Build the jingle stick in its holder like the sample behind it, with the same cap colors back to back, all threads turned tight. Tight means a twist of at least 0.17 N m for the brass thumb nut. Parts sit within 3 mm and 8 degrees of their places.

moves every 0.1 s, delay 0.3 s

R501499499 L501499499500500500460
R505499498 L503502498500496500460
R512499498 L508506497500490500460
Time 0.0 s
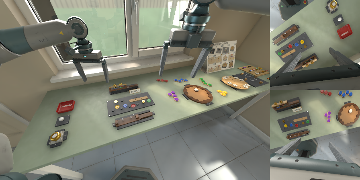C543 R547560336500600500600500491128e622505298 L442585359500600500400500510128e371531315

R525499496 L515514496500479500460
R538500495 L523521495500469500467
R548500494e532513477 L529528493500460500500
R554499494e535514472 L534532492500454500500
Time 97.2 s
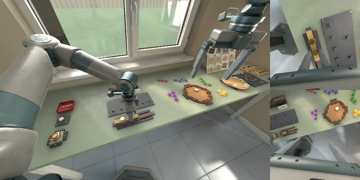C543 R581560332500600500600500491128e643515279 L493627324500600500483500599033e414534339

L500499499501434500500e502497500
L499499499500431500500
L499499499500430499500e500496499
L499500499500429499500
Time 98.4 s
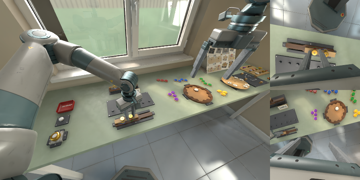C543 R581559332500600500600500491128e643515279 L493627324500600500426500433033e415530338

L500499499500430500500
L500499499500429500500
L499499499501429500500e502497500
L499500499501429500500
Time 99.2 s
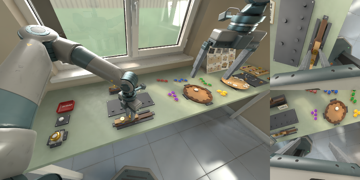C543 R581560332500600500600500491128e643515279 L493627324500600500576500436033e416527338

L500499499500429500500e503495499
L499499499500438500500
L499500500500460500500
hold
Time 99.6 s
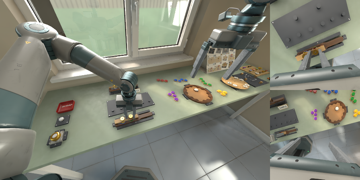C543 R581560332500600500600500491128e643515279 L493627324500600500599500515033e417525337

hold
L499499499
hold
L500499499500501500481
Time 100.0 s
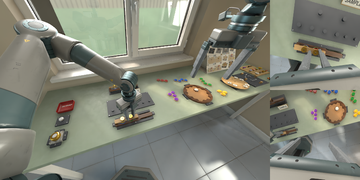C543 R581559332500600500600500491128e643515279 L493627324500600500576500565033e417523337

L500499499500515500500
L499499499500533500500
L498500498500552500500e498504501
L498500498500563500500
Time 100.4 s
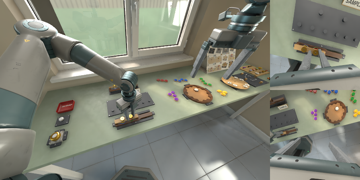C543 R581559332500600500600500491128e643515279 L493627324500600500576500565023e417523337

L498500498500568500500
L498500498500570500500e496508502
L498500498500571500500
L497500498500572500500e497506501
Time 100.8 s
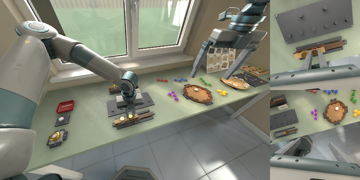C543 R581559332500600500600500491128e643515279 L493627324500600500600500510023e417524337

L497500498500571501500
L497501498500571501500e499505501
L497501498500571501500
L497501498500571501500
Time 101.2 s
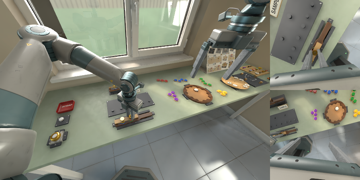C543 R581560332500600500600500491128e643515279 L493627324501600501580500440023e416527338

L497500498500571501500e498506501
L497500499500571501500
L497500499500572501500e498505501
L497501499500572501500
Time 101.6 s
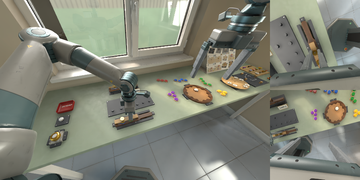C543 R581560332500600500600500491128e643515279 L493627324501600501497501400023e415528338

L497501499500571501500e500504501
L497501499500571501500
L497501499500571501500
L497501499500571501500e500505501
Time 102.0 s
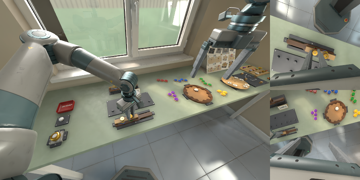C543 R581560332500600500600500491128e643515279 L493627324501600500423501437023e415530338

L498501499500571501500
L498501499500571501500e501503501
L498501499500571501500
L498501498500571501500e501503501
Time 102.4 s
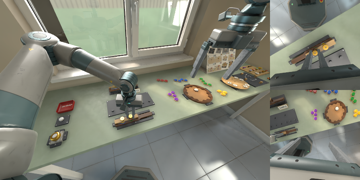C543 R581560332500600500600500491128e643515279 L493627324501600500401501516023e414532339

L498501498500571501500
L498501498500555500500
L498501498500532500500
hold
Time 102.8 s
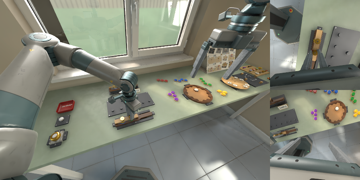C543 R581560332500600500600500491128e643515279 L493627324500600500447500585023e414532339

hold
hold
hold
L498501499500500500510
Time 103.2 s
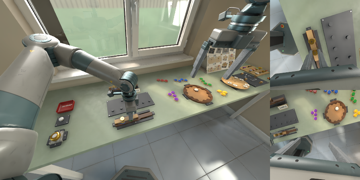C543 R581559332500600500600500491128e643515279 L493627324500600500482500598023e414533339

hold
L499500499
hold
L500499499500495500500
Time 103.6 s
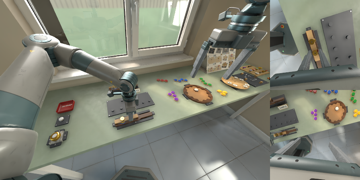C543 R581559332500600500600500491128e643515279 L493627324500600500483500598033e414533339

L499499499500479500500e501498500
L499499499500461500500
L499499499500446500500
L500499499500437500500e502497500
L500499499500433500500
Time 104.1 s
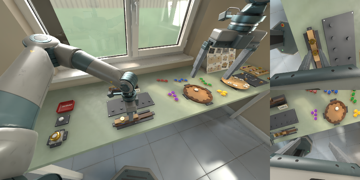C543 R581559332500600500600500491128e643515279 L493628324500600500475500597033e414533339

L499499499500431500500e502495499
L499500499500431500500
L499499499500431500500
L499499500501431500500e501498500
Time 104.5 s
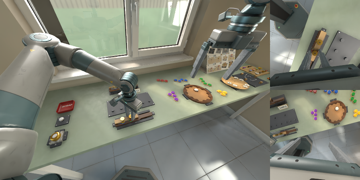C543 R581560332500600500600500491128e643515279 L493628324500600500418500558033e414532339

L499499500501431500500e502494499
L499499499500431499500
L499499499500431499500
L499499499500431499500e500496499
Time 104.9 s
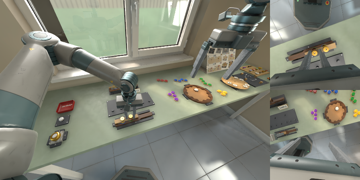C543 R581560332500600500600500491128e643515279 L493628324500600500402500478033e415531339

L499499499500431500500
L500499499500431500500
L500499499500431500500e502497500
L499499499500431500500
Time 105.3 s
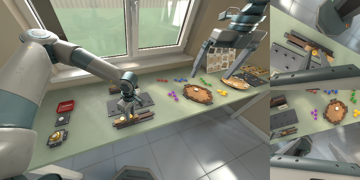C543 R581559332500600500600500491128e643515279 L493627324500600500450500413033e415529338

L499499499501430500500
L499499499501430500500e501495499
L499499499501431500500
L499499499500431499500e502494498
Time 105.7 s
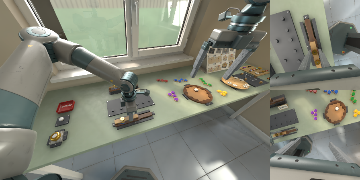C543 R581560332500600500600500491128e643515279 L493628324500600500531500405033e416528338

L499499499500431499500
L499499499500431500500
L500499499500431500500e504494499
L500499499500431500500
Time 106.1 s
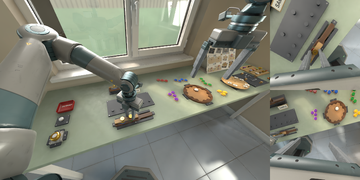C543 R581559332500600500600500491128e643515279 L493627324500600500591500459033e416526338

L499498500500438500500
L499499499500458500500
hold
hold
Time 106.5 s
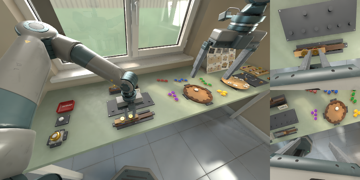C543 R581559332500600500600500491128e643515279 L493627324500600500592500540033e417524337

hold
hold
L499499500500518500481
L499499500500537500500e499503501
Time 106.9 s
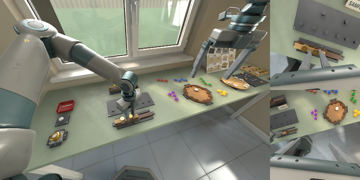C543 R581559332500600500600500491128e643515279 L493627324500600500571500570033e417523337

L498500499500555500500
L498500499500565500500
L498500498500570500500e499505501
L498500498500571500500
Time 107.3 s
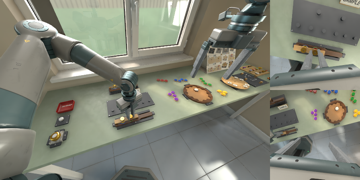C543 R581559332500600500600500491128e643515279 L493627324500600500582500557023e417524337

L498500498500572500500
L497500498500572500500e497507501
L497500498500572500500
L497500498500572500500
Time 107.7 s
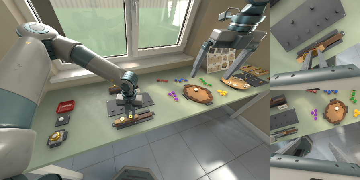C543 R581560332500600500600500491128e643515279 L493627324500600500600500491023e417525337

L497500498500572501500e497507502
L498500499500572501500
L499500499500571501500e500505502
L499500499500572501490
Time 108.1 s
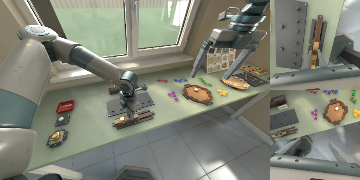C543 R581559332500600500600500491128e643515279 L493627324501600500548500413023e415527338

L499500499500572500500e499503500
L498500499500572500500
L498500498500572500500
L498500498500572501500e499507502
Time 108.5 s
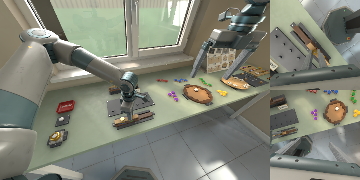C543 R581560332500600500600500491128e643515279 L493627324500600501465501406022e415530338

L498500498500572501500
L498500498500572501500e500504501
L498500498499571501500
L497500498499571501500e500502500
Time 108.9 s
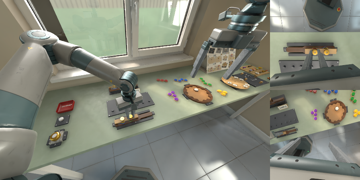C543 R581559332500600500600500491128e643515279 L493627324501600501406501466021e414531338

L497500498500572501500
L497500498500568501500
L497500498500549501500
hold
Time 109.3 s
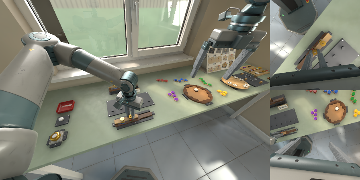C543 R581560332500600500600500491128e643515279 L493627324500600500413500549021e414532339

L498500499500510500490
hold
hold
hold
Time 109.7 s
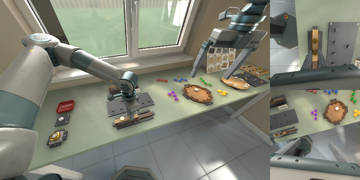C543 R581559332500600500600500491128e643515279 L493627324500600500457500590023e414533339

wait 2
L499500499500510500500e502498500
L499500499500519500500
L499500499500529500500
L499500499500532500500
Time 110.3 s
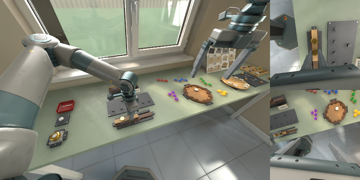C543 R581559332500600500600500491128e643515279 L493627324500600500460500591023e414533339

L499500499500524500500
hold
L500500499500504500500
hold
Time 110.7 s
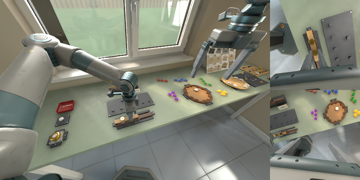C543 R581560332500600500600500491128e643515279 L493627324500600500487500599023e414533339

hold
hold
L500500499500500500522
hold
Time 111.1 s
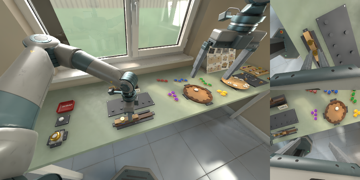C543 R581560332500600500600500491128e643515279 L493627324500600500498500600022e414534339

hold
hold
L499493499
L499484499
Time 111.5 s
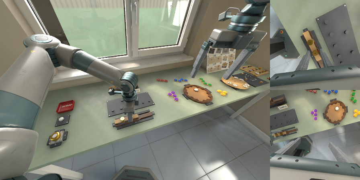C543 R581560332500600500600500491128e643515279 L493628324500600500498500600044e414534339

L499470499
L499457499e494472491
L499447499e493466488
L499443499e492464486
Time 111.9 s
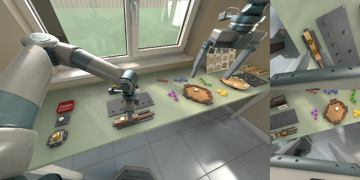C543 R581560332500600500600500491128e643515279 L493624324500600500498500600044e414533339

L499448499e493470487
L499458499e495477489
L499472499
L499485499
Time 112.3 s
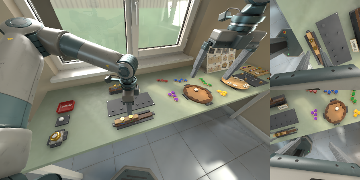C543 R581560332500600500600500491128e643515279 L493607324500600500498500600044e411522335

hold
hold
hold
hold
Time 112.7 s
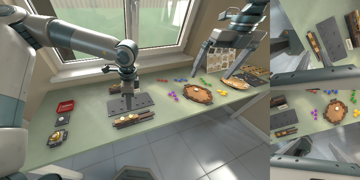C543 R581559332500600500600500491128e643515279 L493597324500600500498500600044e410515332

hold
hold
hold
hold
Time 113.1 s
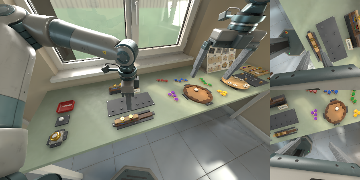C543 R581559332500600500600500491128e643515279 L493597324500600500498500600044e410515332

hold
hold
hold
hold
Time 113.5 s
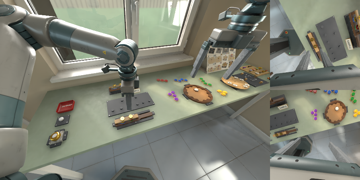C543 R581559332500600500600500491128e643515279 L493597324500600500498500600044e410515332

done
